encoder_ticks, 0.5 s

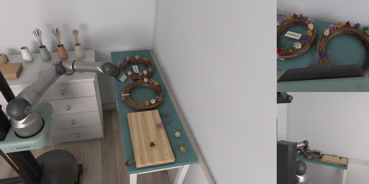R joints -69 88 -100 98 -58 -71 -54, 684 266 86, 65 27 -71, 38 -92 0, 31. Torso joints 436. Base. Camera 541 -793 928, 14 73 -67, 98 -17 2
1259,3053,912,3158,1392,1237,1434,31,436,0,0,2048

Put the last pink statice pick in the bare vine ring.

1348,3021,885,3156,1358,1212,1436,56,438,0,0,2048
